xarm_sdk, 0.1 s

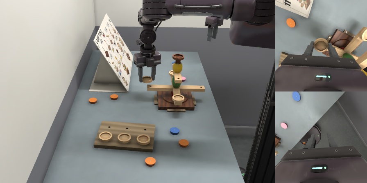R 215 -430 172, 0 0 -100, -42 -91 0, 43. L 462 13 110, 0 0 -100, -82 -57 0, 48. Base. Camera 166 1192 764, 24 -83 -51, -96 -28 1
right.set_servo_cartesian([214.8, -429.8, 171.7, -179.9, 0.1, -24.9])
right.set_gripper_position(332)
left.set_servo_cartesian([462.0, 12.8, 109.6, -179.9, -0.1, -55.0])
left.set_gripper_position(372)
base.move(0.0, 0.0, 0.0)

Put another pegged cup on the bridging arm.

right.set_servo_cartesian([214.8, -429.8, 171.8, -179.9, 0.1, -24.9])
left.set_servo_cartesian([452.7, 15.9, 107.9, -180.2, 0.4, -55.0])
left.set_gripper_position(295)
base.move(-0.1, -0.1, 0.0)
